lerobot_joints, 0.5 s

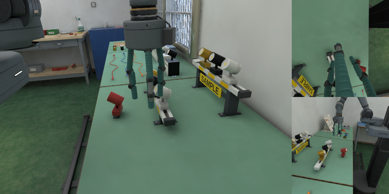R joints -31 25 23 132 -8 29 59, 469 107 158, 0 0 -100, -87 -50 0, 70. Torso joints 843. Camera 411 -356 382, 10 90 -44, 99 -13 -5
{"j1.pos": -31.0, "j2.pos": 25.5, "j3.pos": 23.3, "j4.pos": 132.0, "j5.pos": -7.5, "j6.pos": 28.5, "j7.pos": 58.8, "grip.pos": 55, "t1.pos": 843.0}

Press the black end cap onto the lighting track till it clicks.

{"j1.pos": -31.0, "j2.pos": 25.4, "j3.pos": 23.1, "j4.pos": 131.9, "j5.pos": -7.9, "j6.pos": 29.3, "j7.pos": 58.9, "grip.pos": 55, "t1.pos": 843.0}
